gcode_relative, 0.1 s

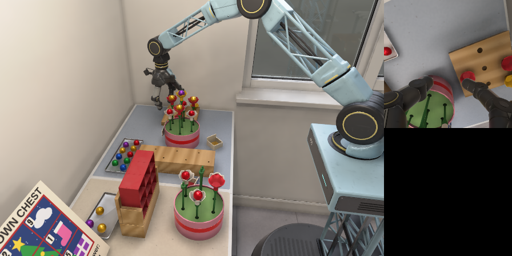R 791 -355 149, -2 -3 -100, -39 -92 3, 52, tips 0 -39 176, 30 124 157, 0 36 178, -30 122 159. Base. Camera 473 820 786, 13 -83 -54, -99 -16 0

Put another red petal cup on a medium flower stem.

G91 G1 X-17.1 Y-12.4 Z-10.5 A0.0 B0.1 C-0.9 S52.4
